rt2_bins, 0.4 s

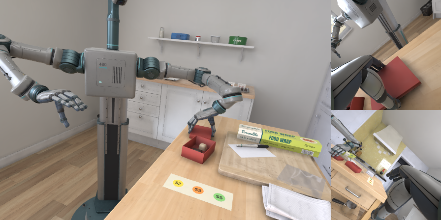R 500 -82 123, 37 60 -71, 37 61 70, 93, tips 15 -10 122, 21 103 119, 4 105 123, -13 105 119, -28 102 98. L 365 434 17, 1 0 -100, 44 90 1, 89, tips 15 8 122, 21 -97 121, 4 -95 123, -12 -95 119, -28 -90 104. Camera 1192 103 382, -94 17 -30, 15 98 10

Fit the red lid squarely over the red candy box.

0 128 128 128 128 128 128 0 128 128 128 128 128 128 128 128 128 128 128 128 128 128 128 128 128 146 128 128 128 51 128 128 128 128 128 128 128 128 128 128 128 128 128 128 128
